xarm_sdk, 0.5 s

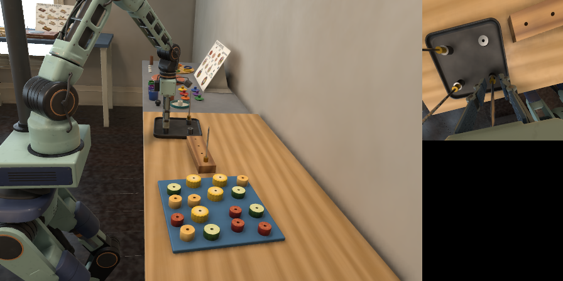R 366 344 59, 0 0 -100, -1 -100 0, 36. Base. Camera 278 -940 578, 20 89 -42, 98 -17 9
arm.set_servo_cartesian([366.5, 343.6, 58.8, 179.9, 0.2, -0.4])
arm.set_gripper_position(222)
base.move(0.0, 0.0, 0.0)

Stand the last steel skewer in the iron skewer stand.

arm.set_servo_cartesian([369.7, 338.4, 167.8, 180.0, 0.1, -0.4])
base.move(0.0, -0.1, 0.0)
